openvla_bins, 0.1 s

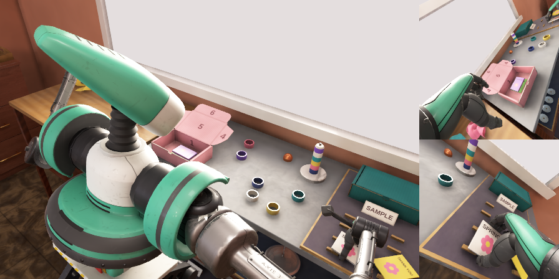R 405 313 901, -8 78 61, 63 -44 64, 76, tips 15 2 124, 21 93 125, 4 92 125, -12 92 121, -27 88 110. L -311 -147 1190, 25 76 60, -93 36 -7, 55, tips 15 1 125, 15 -94 126, 6 -44 75, -10 -40 66, -22 -39 59. Base. Camera 1590, 0 -83 -56

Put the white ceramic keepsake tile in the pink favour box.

128 121 123 128 128 128 161 128 128 128 128 128 128 128 128 128 128 128 128 128 128 128 128 128 128 128 128 128 146 128 128 128 128 128 128 128 128 128 128 128 128 128 128 128 128 128 128
